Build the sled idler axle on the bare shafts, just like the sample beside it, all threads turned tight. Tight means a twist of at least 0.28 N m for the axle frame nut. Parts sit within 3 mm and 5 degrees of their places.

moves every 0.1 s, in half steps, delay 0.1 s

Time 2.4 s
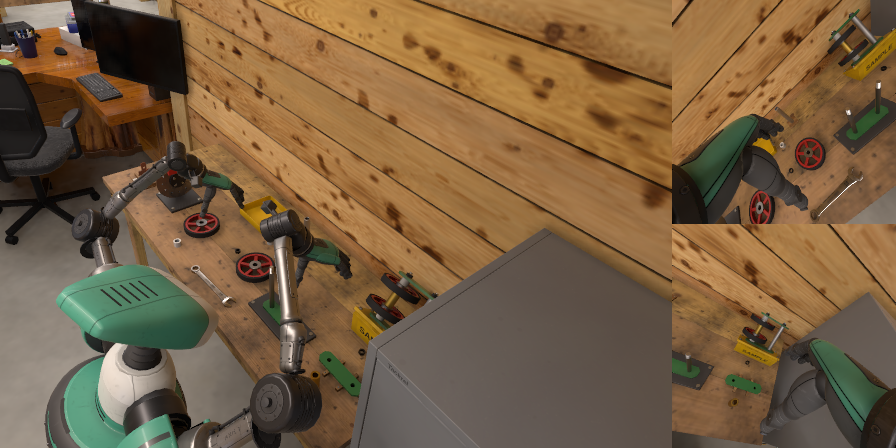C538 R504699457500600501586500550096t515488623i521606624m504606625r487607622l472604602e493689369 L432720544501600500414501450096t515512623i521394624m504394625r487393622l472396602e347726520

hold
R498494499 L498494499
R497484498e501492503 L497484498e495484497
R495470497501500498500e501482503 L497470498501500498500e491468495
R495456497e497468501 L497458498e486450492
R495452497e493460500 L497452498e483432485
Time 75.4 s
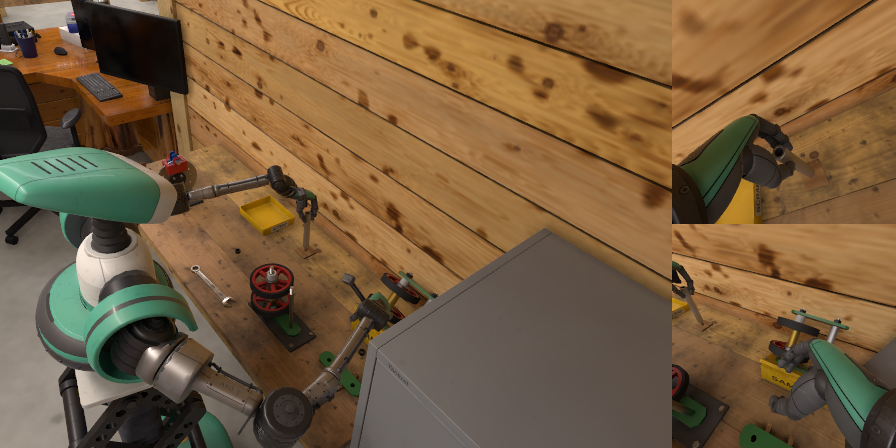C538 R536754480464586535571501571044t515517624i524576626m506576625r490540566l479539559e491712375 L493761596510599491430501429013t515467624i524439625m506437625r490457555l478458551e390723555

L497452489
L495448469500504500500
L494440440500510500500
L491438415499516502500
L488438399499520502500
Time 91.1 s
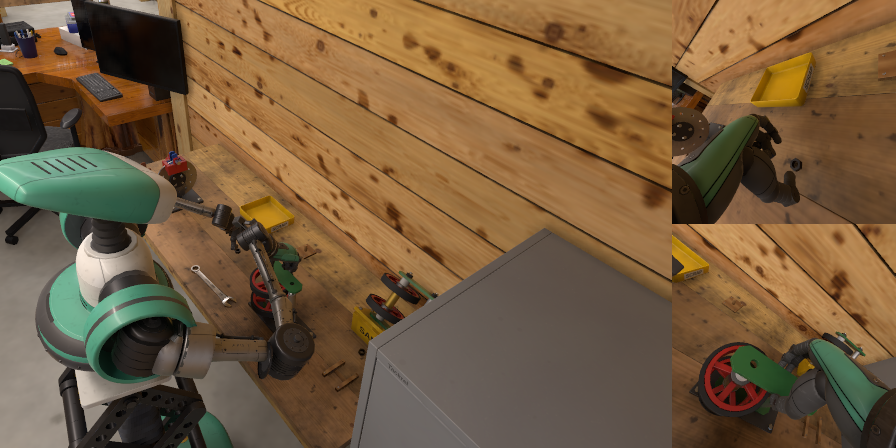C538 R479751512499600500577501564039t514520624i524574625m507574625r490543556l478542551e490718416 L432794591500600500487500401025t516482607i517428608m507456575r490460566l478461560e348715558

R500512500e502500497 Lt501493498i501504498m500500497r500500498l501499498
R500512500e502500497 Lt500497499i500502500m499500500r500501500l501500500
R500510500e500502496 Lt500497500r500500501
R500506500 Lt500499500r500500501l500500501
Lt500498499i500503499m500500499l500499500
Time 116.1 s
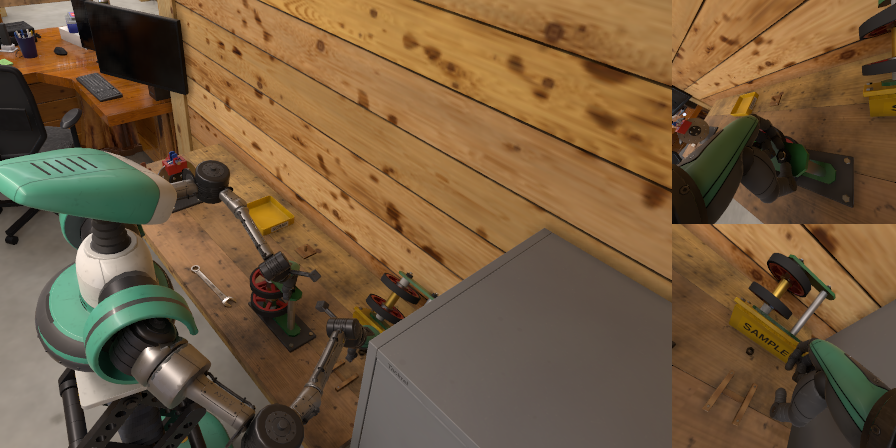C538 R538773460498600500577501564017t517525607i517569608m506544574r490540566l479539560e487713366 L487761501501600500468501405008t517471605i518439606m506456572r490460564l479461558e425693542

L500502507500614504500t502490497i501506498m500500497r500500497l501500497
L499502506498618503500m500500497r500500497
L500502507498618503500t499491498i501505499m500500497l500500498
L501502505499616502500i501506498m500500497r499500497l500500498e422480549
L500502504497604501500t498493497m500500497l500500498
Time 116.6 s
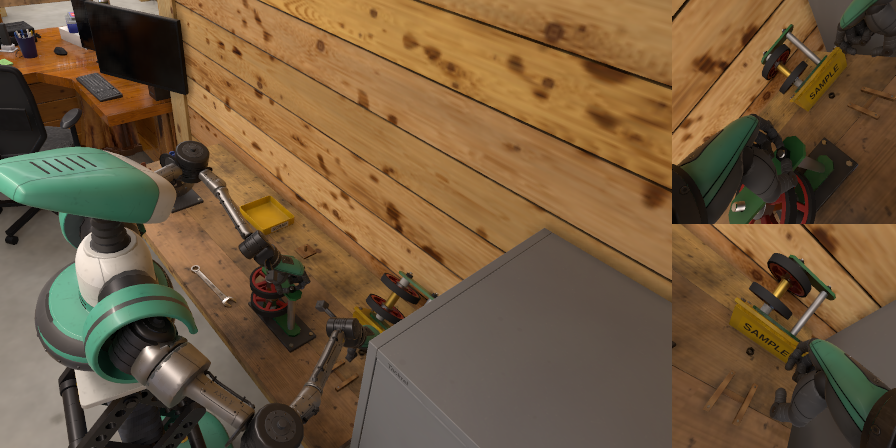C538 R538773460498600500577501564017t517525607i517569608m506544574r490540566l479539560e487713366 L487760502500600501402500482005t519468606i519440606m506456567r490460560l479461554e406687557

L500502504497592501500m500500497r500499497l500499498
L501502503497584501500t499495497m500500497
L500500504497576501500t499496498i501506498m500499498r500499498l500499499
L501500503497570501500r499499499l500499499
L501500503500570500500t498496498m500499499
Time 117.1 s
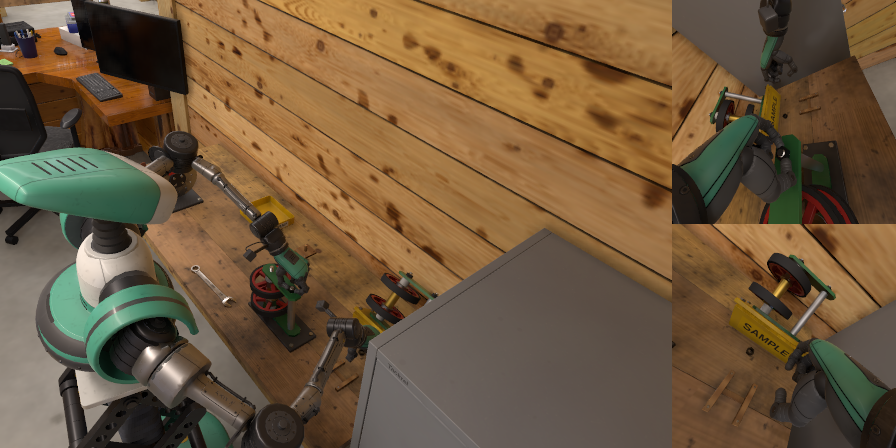C538 R538773460498600500577501564017t517525607i517569608m506544574r490540566l479539560e487714366 L488760502500600501416499554005t519467606i518438607m506456563r490459557l479460552e401685560

L502500501500576500500r500499499l500499499e512552496
L500500500497584501500
L500500500496590502500
L500500500499604502500r500499499e563534461
L500500500497616501500
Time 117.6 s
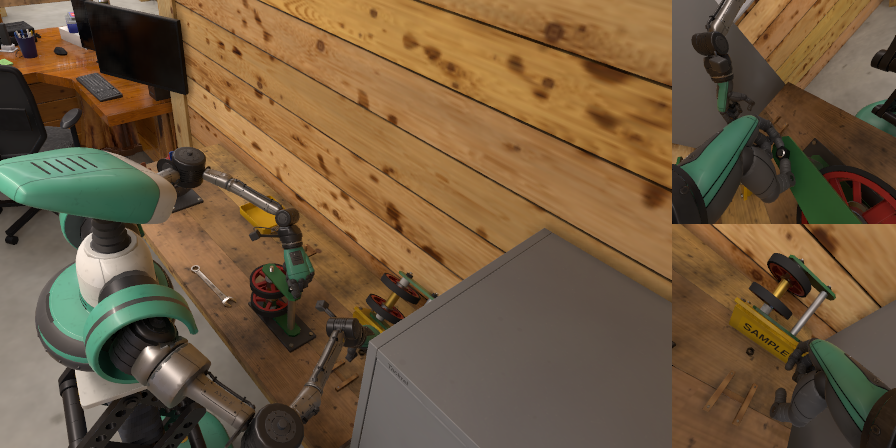C538 R538773460498600500577501564017t517525607i517569608m506544574r490540566l479539560e487714366 L488761501500600502490498599005t517467606i518438607m506455563r490458556l478459551e410696555

L498500499496620502500e589516430
L498500499498620503500
L498500499499620502500i501507497e582498411
L498500499499620502500t500497499i501505498
L497500498499620502500t500499500i500502500
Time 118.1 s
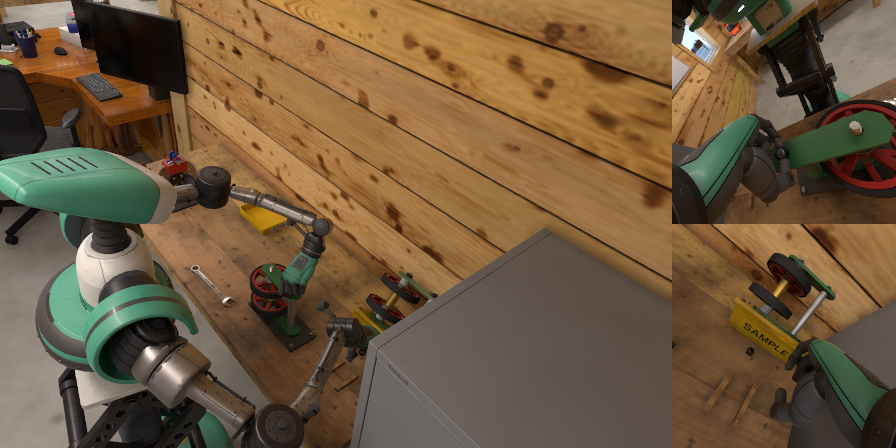C538 R538773460498600500577501564017t517525607i517569608m506544574r490540566l479539560e487713366 L488761500501600501577498564005t517467606i518438607m506455563r490457556l478459551e431698534

L497500498498608503500t500501500i500499500e542488434
L498500499500566504500i500498500
Lt500502500i500498500
L498498499500504500500t500503500i500498500
Lt499505501i499496500
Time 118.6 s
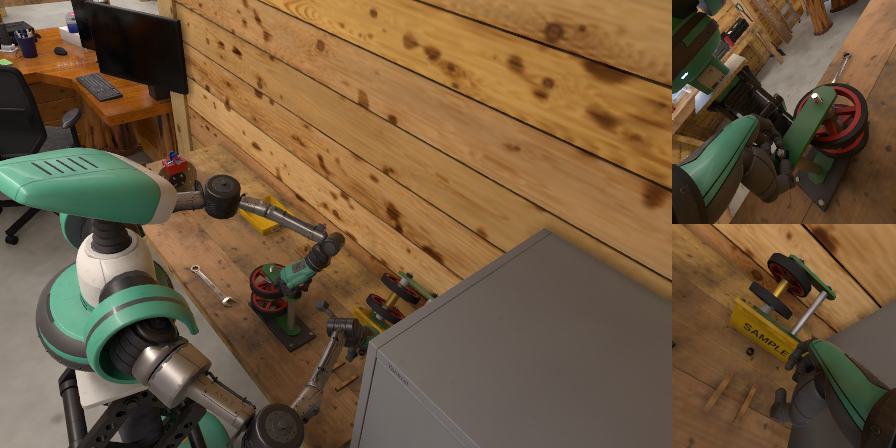C538 R538773460498600500577502564017t517525607i517569608m506544574r490540566l479539560e487714366 L487761500500600501598500518009t517470606i518436607m506455563r490457556l478459551e436696525

Lt499504500i499497500
L500500500t500503500m500501505r500502504l500500503
Lm500501507r500501504l500501503
L500500500500470500500m500502507r500503504l501503504
L502500501500424500500m500500505r500501505l501502504
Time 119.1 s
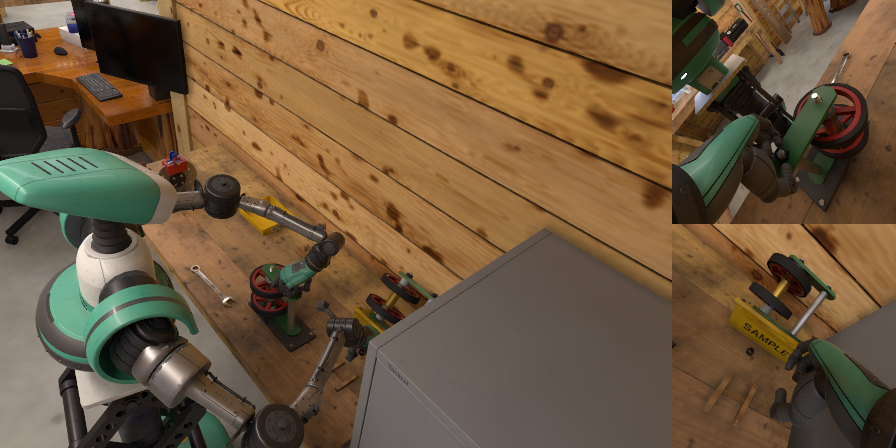C538 R538773460498600500577501564017t517525607i517569608m506544574r490540566l479539560e487714366 L487761500500600501597500525014t517474606i517433607m506457569r490459560l478460554e436697526

L502500504499392497500i500499501m500500504l501501504e457510567
L500500504499384497500r500499503
L500500504498382499500r500500502e428504588
L501500503498382499500l500500501
L501500503498382499500e412494580
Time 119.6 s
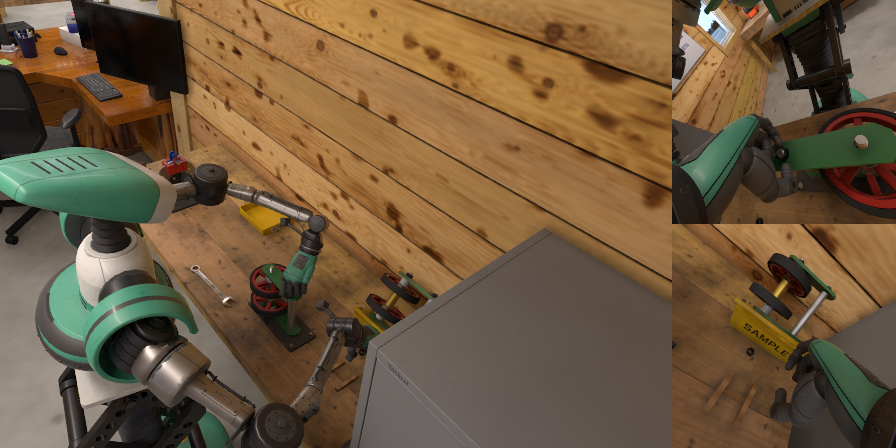C538 R538773461498600500577501564017t517525607i517569608m506544574r490540566l479539560e487713366 L488761501500600502527499596014t517474606i518433607m506457573r490460565l479461558e420698546

L498500503499382497500
L498500503499390497500
L499500502499402497500e441458537
L499502502498410499500i499499501
L499500502498420499500e474444512
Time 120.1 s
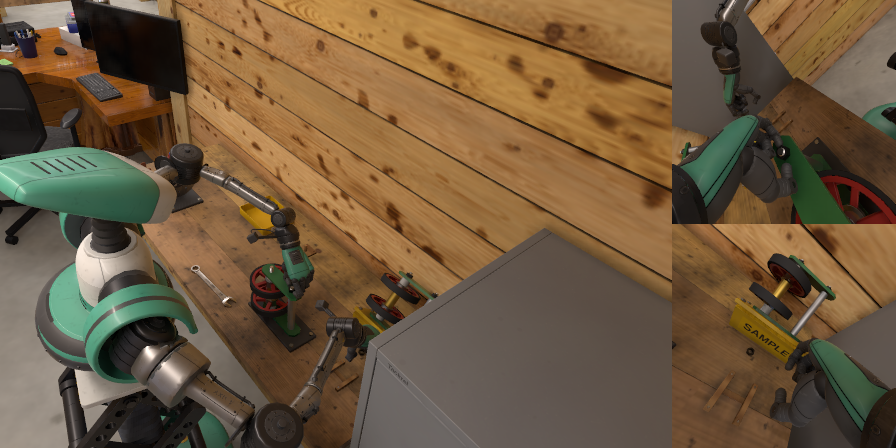C538 R538773460498600500577501564017t517525607i517569608m506544574r490540566l479539560e487713366 L488760502500600501431499573014t517474606i517433607m506457573r490460565l479461559e402690559

L497502501500428500500
L497504501502432501500i499498501e491486504
L496504500502430501500e490538505
L498504503501418498500e490570505
L499504506501406498500i499498502
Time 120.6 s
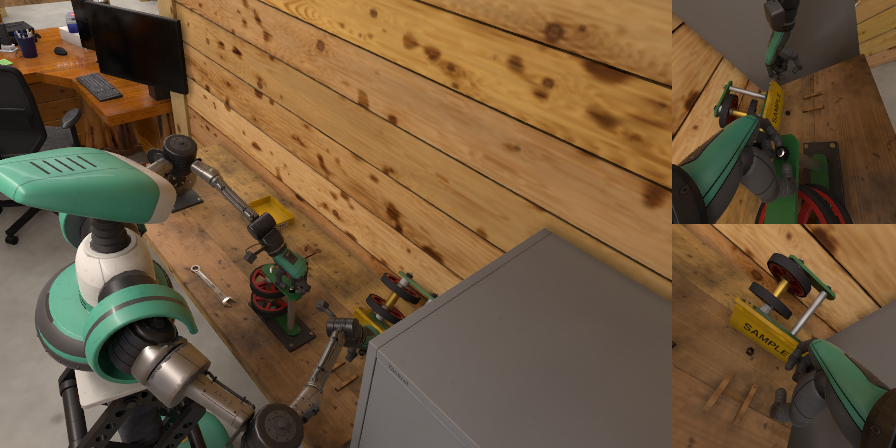C538 R538773460498600500577501564017t517525607i517569608m506544574r490540566l479539560e487713366 L487760502500600500402500521014t517474606i517432607m506457573r490460565l479461559e399691560

L500504504503394499500
L501504503504386500500
L501506503503382499500e579530450
L498506503502382501500t501498500i500501501m500500501r500500501l500500501e587520438
L496504502503382502500t501495500i501504501e585520430
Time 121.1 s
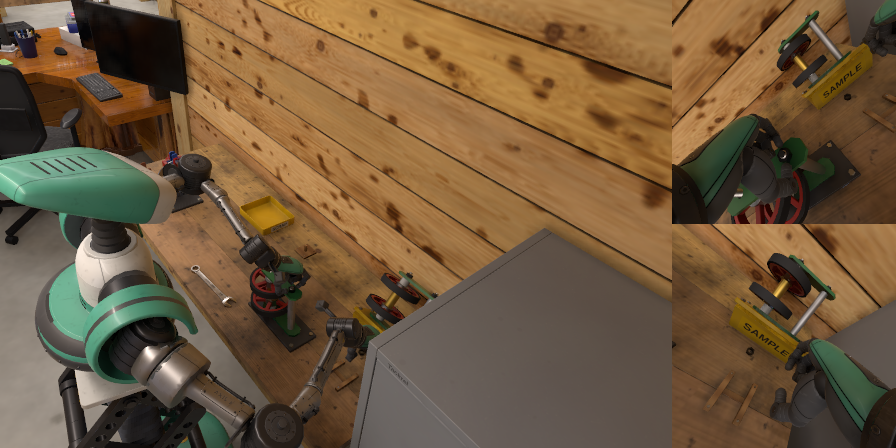C538 R538773460498600500577501564017t517525607i517569608m506544574r490540566l479539560e487713366 L487760502501600499439500421013t517474606i517434607m506457573r490460565l479461559e415699551

L496504500503386502500t501498501i501504501e579502426
L498504499503424502500t501500500e552490449
L502504501502474504500t502497499i500501499
L501504503500536504500t502493498i500504498m500500497r500500497l501500498e486474520
L499504506500586504500t502491497i501506496
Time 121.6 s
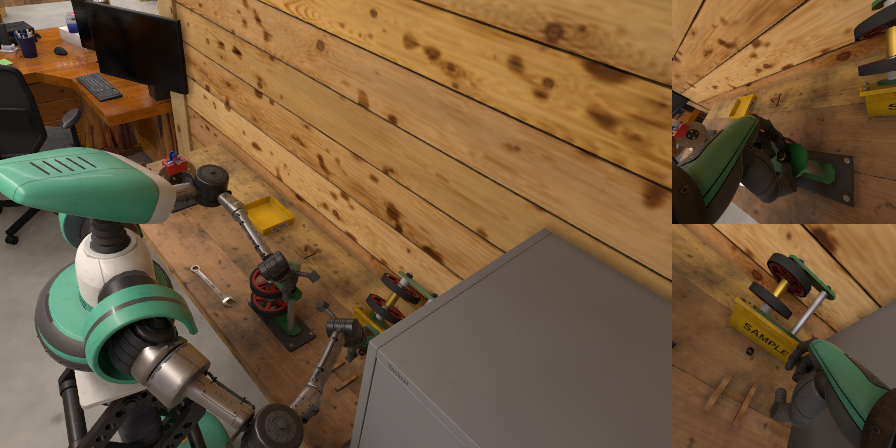C538 R538773460498600500577501564017t517525607i517569608m506544574r490540566l479539560e487713366 L487761501501600500458501409008t517471606i518439606m506457572r490460564l479461558e424697543

L498504508500610504500m500500497r500500497l501499497
L499502506498616503500t501490497i501506498m500500497r500500497l501500497
L501502505498618503500t500491498m500500497l501500498e414480561
L501502505499616502500m500500497r500500497l500500498
L501502503499606502500i501507498m500500497r500500497l500500498e442480530
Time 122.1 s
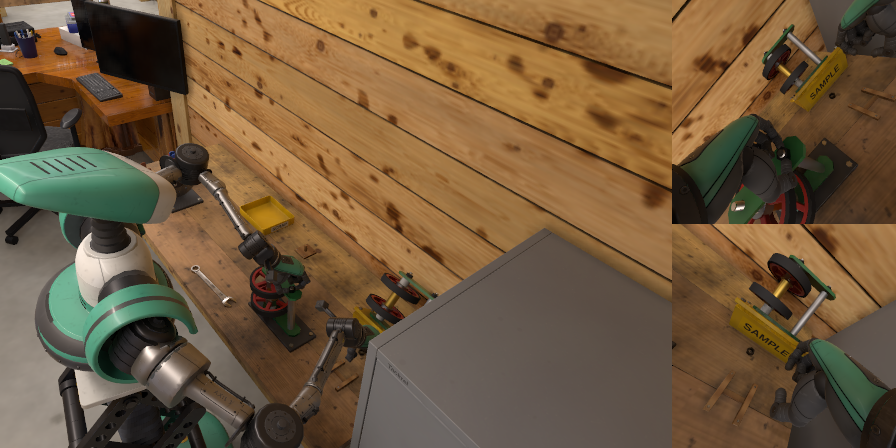C538 R538773460498600500577501564017t517525607i517569608m506544574r490540566l479539560e487714366 L487760502500600501400500491005t519468606i518439606m507456568r491460560l479461555e405690558

L501502503499592502500t499493497m500500497l500500498
L501502503497584501500m500500497r499499498l500499498
L501502503497578501500
L501500503499574502500t499495497i501506498m500499498r500499498l500499499
L502500501499574502500r500499499l500499499
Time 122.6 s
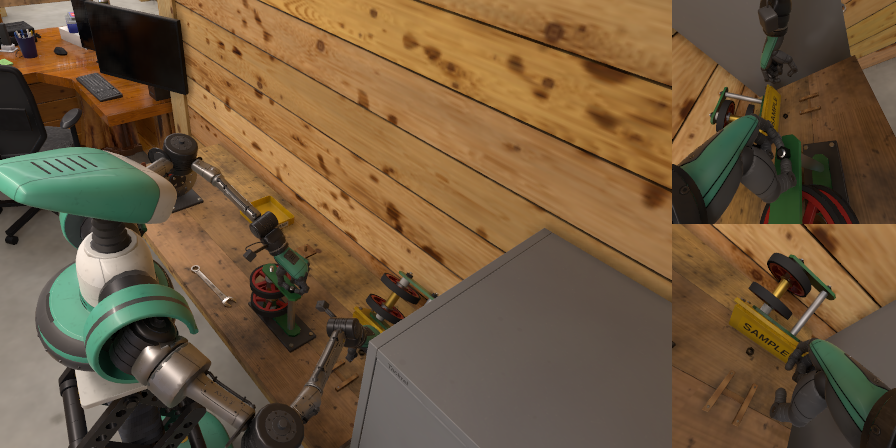C538 R538773460498600500577501564017t517525607i517569608m506544574r490540566l479539560e487713366 L488760502500600502420499560006t518468606i518438607m507456564r490459557l479459552e400687560

L500500500497578501500r500499499
L500500500497584501500m500499499r500499499l500499499
L500500500499590502500
L498500499499604502500
L498500499497614501500i501508497r499499499e580526445
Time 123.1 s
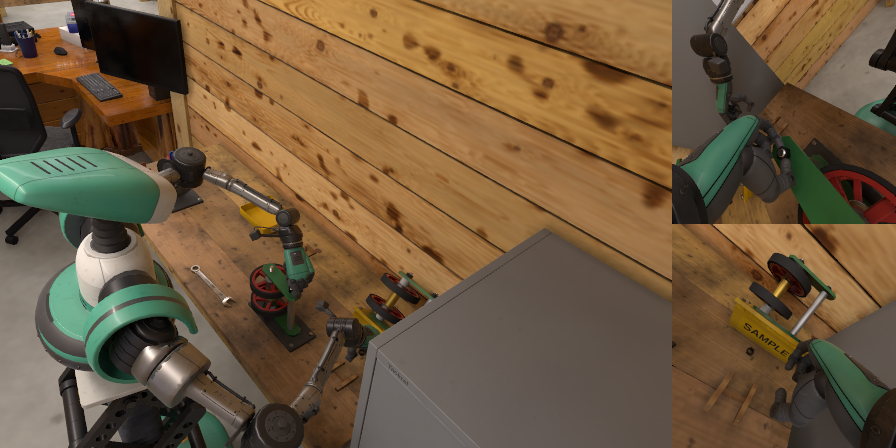C538 R538773460498600500577501564017t517525607i517569608m506544574r490540566l479539560e487713366 L488760501500600502480498598006t518468606i518438607m507455562r490458556l478458551e410697555

L498500499496618502500t500495497
L498500499498620503500
L497500498499620502500r500499500e583498412
L497500498499620502500t500496498i501506497
L497500498501618503500t500499500i500502500r500500499
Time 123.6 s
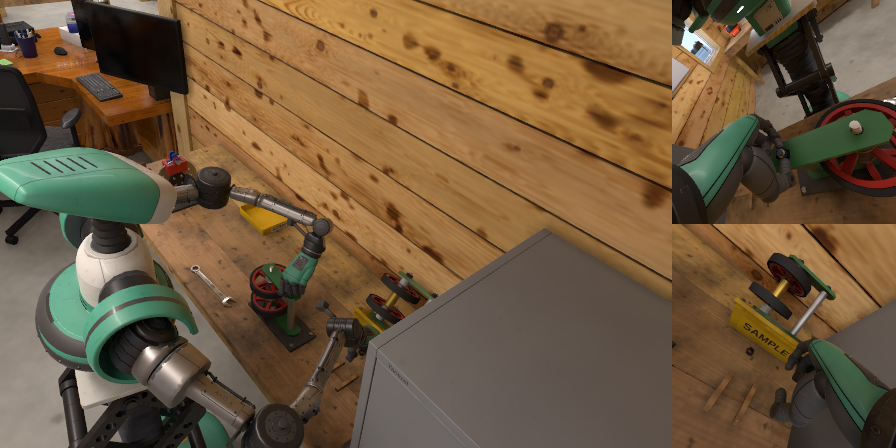C538 R538773460498600500577501564017t517525607i517569608m506544574r490540566l479539560e487713366 L488761500501600501578499563006t517468606i518438607m507455562r490457556l478458551e431698534

L496500500501606503500t500501500i500499500r500501500e542486434
L497500501501564503500t500502500i500498500
L497500501499522502500t500502500i500498500
Lt500502500i500498500
L500500500500500500500t500504500i500496500
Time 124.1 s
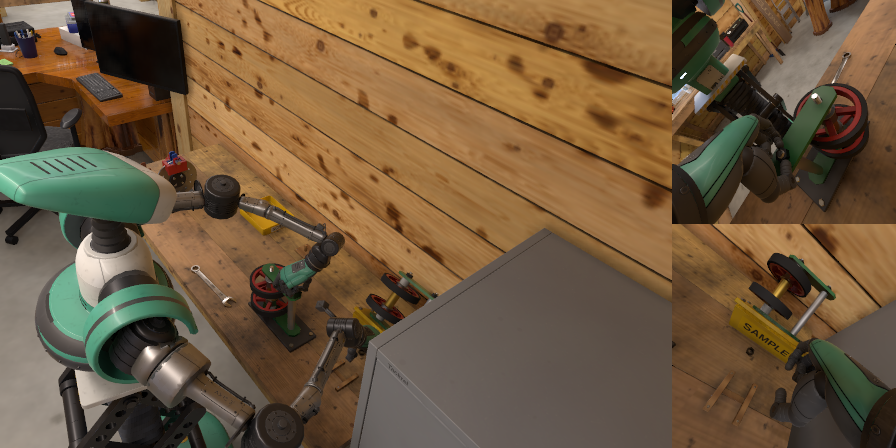C538 R538773460498600500577501564017t517525607i517569608m506544574r490540566l479539560e487713367 L487761500500600500598500518010t517470606i518435607m507455562r490458556l478458551e436696525

hold
Lt499504500i499497500
Lt500502500
Lt500499500
L498500499
Li500501500m500502512r500502510l501503508
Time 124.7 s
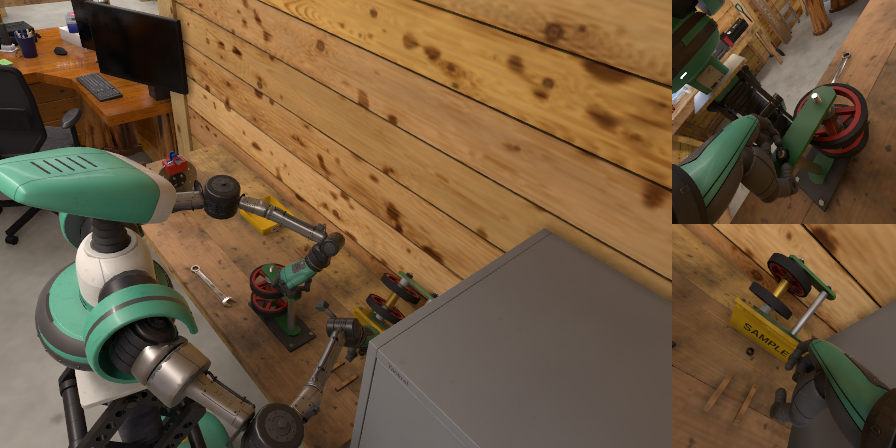C538 R538773460498600500577501564017t517525607i517569608m506544574r490540566l479539560e487713366 L487761500500600501598500518015t517474606i517432607m507455562r490458556l478458551e436696525

Lt500497499i500504499m500502510r500501508l501502507
Lt501495499i501506499m500500504r500500503l501501503
Li501504499m500500497r500500497l501499498
Lt500503501i500497501m500500503r500500502l500500502
L500500500500470500500t499505501i499495502r500499503
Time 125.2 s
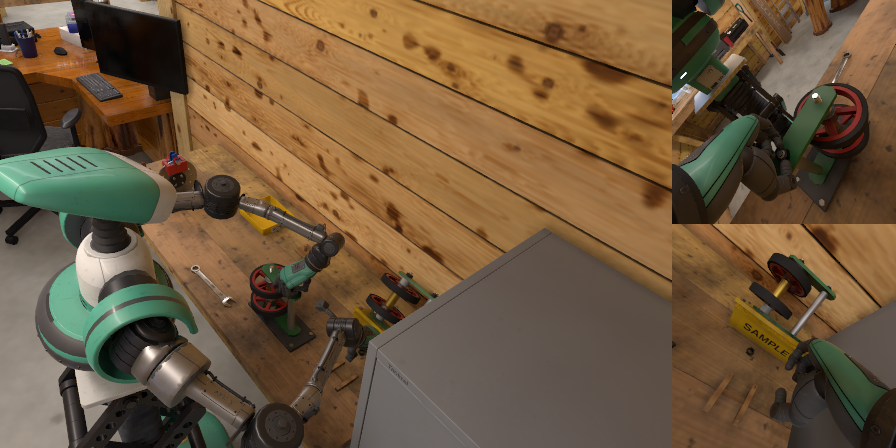C538 R538773460498600500577501564017t517525607i517569608m506544574r490540566l479539560e487713366 L487761500500600501598500518008t518470605i518436606m507456569r490460561l479460555e436696525

L502500501501424498500t499506502r500499504
L502500504499392497500r500500502e459510568
L500500504498384499500
L500500504498382499500r500501501e427506589
L501500503498382499500i499498501
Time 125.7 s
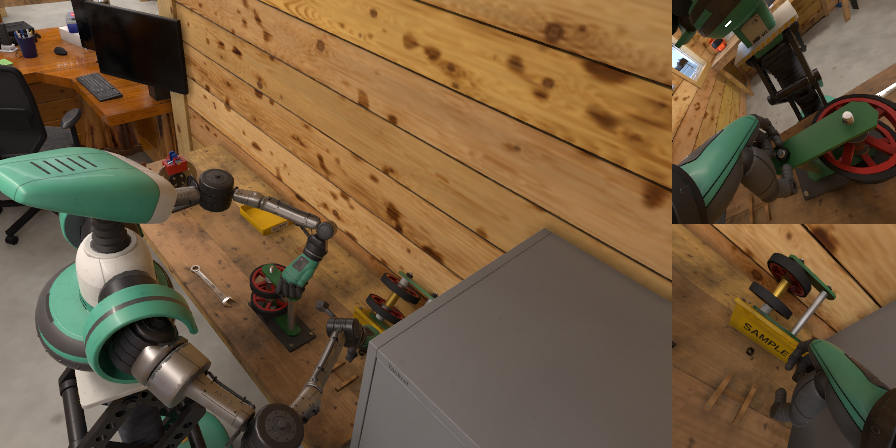C538 R538773460498600500577502564017t517525607i517569608m506544574r490540566l479539560e487713366 L488761500500600501557499582016t516475607i517432607m507457574r490459566l479461559e424699542

L501502503499382497500t501501500e409494581
L498502503501380498500t501500500
L498502503498390499500
L498502503498404496500t500499499e443460536
L501502503499412497500
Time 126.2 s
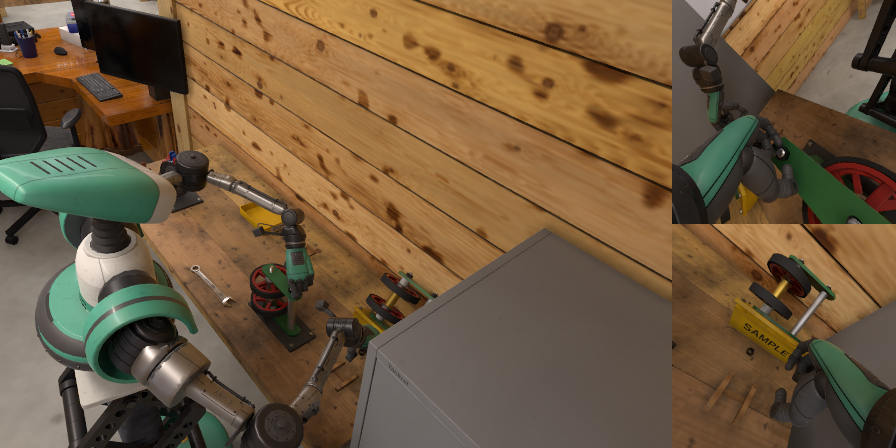C538 R538773460498600500577501564017t517525607i517569608m506544574r490540566l479539560e487713366 L488760502499600501457499590016t517476607i517432607m507457574r490460566l479461559e404693558

L499502502500420500500t500499500
L497502501500426500500t500499500i499499502
L496504502501430498500e484496507
L497506501503426499500e487546506
L497506501502416501500e496580500
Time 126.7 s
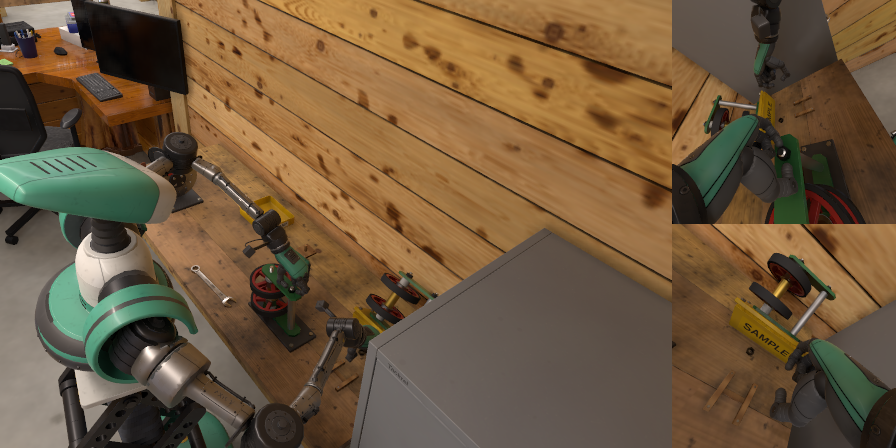C538 R538773460498600500577501564017t517525607i517569608m506544574r490540566l479539560e487713366 L487760502500600500409500542014t517474606i517433607m507457574r490460566l479461559e399690561

L500506504503404499500t500498500i500501501e513576489
L500506507503392499500t500495500i500504501
L499506506503392499500i500504501
L499504502503430499500i500503501
L497504501503480502500t500501500i500499500
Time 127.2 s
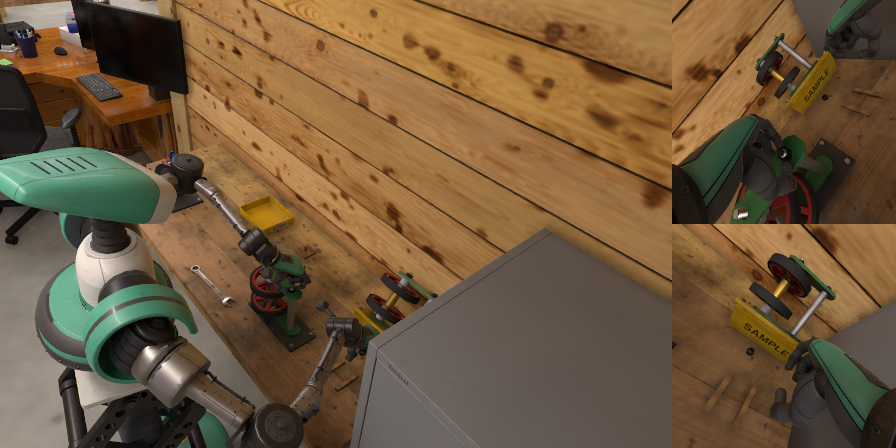C538 R538773460498600500577501564017t517525607i517569608m506544574r490540566l479539560e487714366 L487760502501600499410501456008t517470606i518438607m507457574r490460566l479461559e407703555

L499504502502542504500t501499499i500502499m500500499r500500499e477488514
L500504500500588504500t501495498i501505498m500500497r500500497l500500497
L500504500499602502500t501493497i501507497l501500497
L500502500499598502500m500500497r500500497e464466520
L498502499499592502500t500493497i501509497m500500497r500500497l501499498
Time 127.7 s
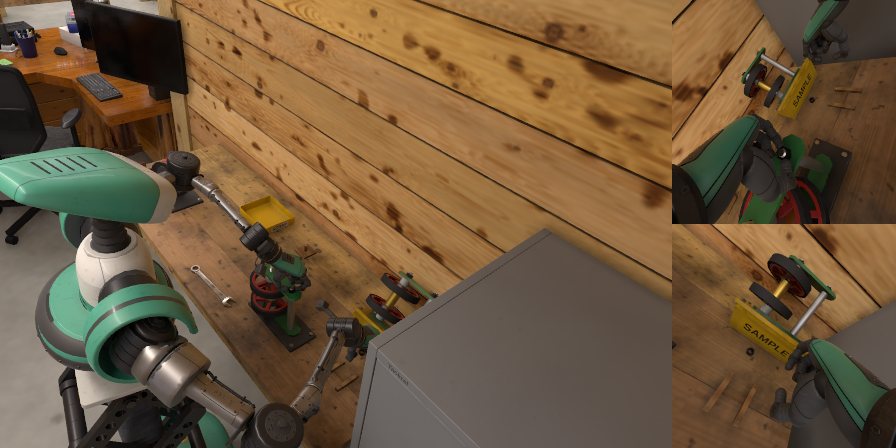C538 R538773461498600500577501564017t517525607i517569608m506544574r490540566l479539560e487713366 L488760502500600501400500510006t518469605i518438606m507456572r490460563l479461557e398697560

L499500497499586502500m500500497l500500498
L499500497497584501500m500500497r500500497l500500498
L499500497497586501500m500500497r500500497l500500498
L499502497499588502500m500500497l500499498e536514482
L498500496499592502500t500494497i502509496m500500497r500499497l500499498
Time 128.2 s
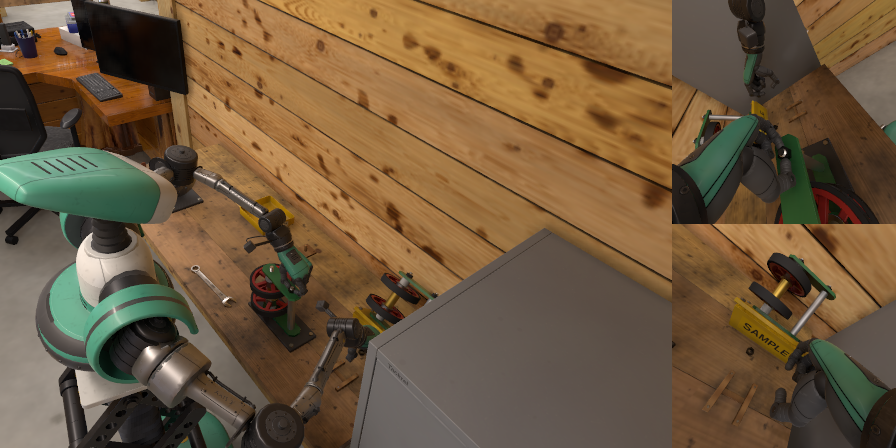C538 R538773460498600500577502564017t517525607i517569608m506544574r490540566l479539560e487713366 L489760502500600501442499582005t518468606i518438607m507456566r490460559l479460553e402697559

L498500496499602502500
L498502496499614502500m500499498l500499498e576518448
L495502497499618502500t500495497m500499498r499499499
L495500497499618502500
L494500499499618502500r500498499e580496418
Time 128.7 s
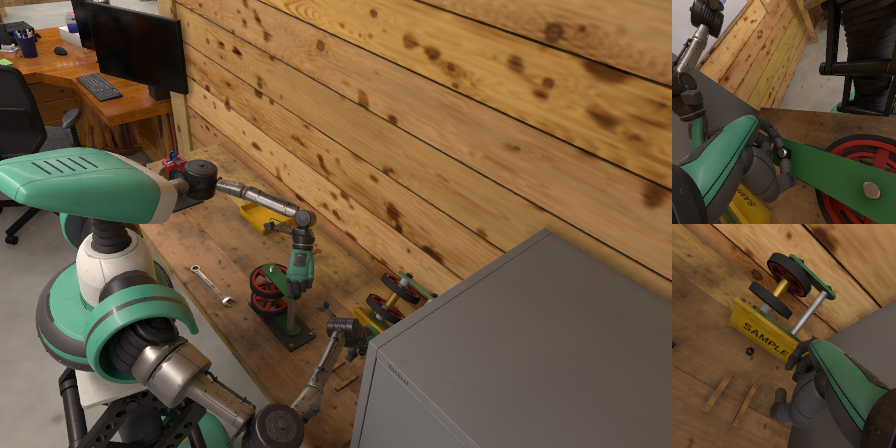C538 R538773460498600500577502564017t517525607i517569608m506544574r490540566l479539560e487714366 L488761500500600501527499596006t517468606i518438607m507455563r490459557l478458551e422701544

L494500499499618502500t501496498i501506497
L494500499499618502500t500499499i500502499r500501500e561486418
L496500500499610502500t500501500i500499500
L497500501502568501500t500501500
L497500501502524501500t500502500i500498500
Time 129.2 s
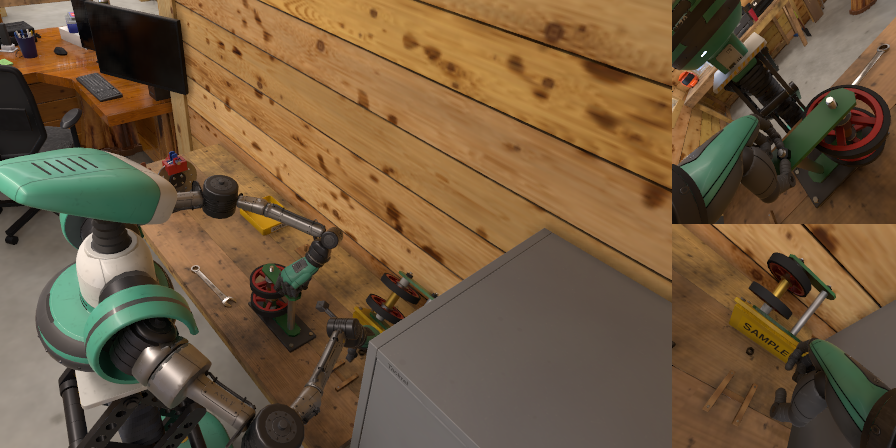C538 R538773460498600500577502564017t517525607i517569608m506544574r490540566l479539560e487714366 L487761499500600500596500527007t517469606i518437607m507455563r490459556l478458551e435698526

L497500501500504500500t500503500i500498500
Lt500505500i500496500
hold
L501500498500492500500t500504500
L502500501500454500500i500498500
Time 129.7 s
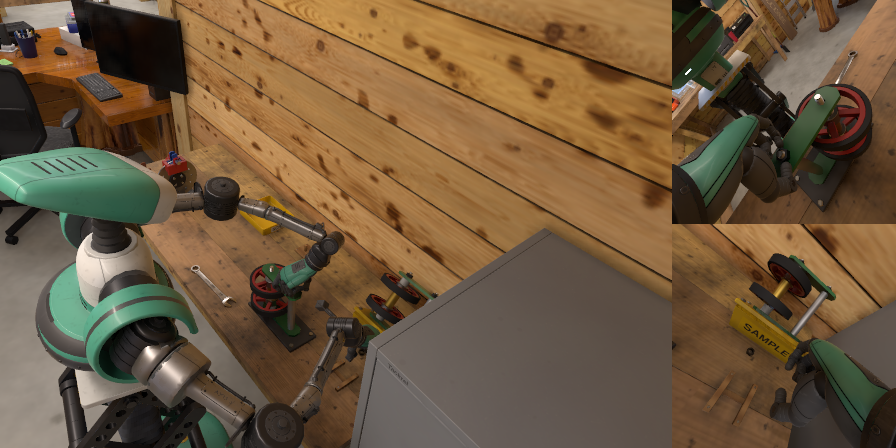C538 R538773460498600500577501564017t517525607i517569608m506544574r490540566l479539560e487714366 L487761500500600501597500523015t517474606i518433607m507455563r490459556l478458551e435699526

L501500503501412498500t499500500i499499500e468508553
L501500503499392497500t500499500
L500500504499386497500i499501500m500501511r500501509l501503509e435506585
L500500504498386499500t501496499i500504499m500501509r500500507l501502507
L501500503498386499500t501494499i501506499m500500503r500499502l500500503
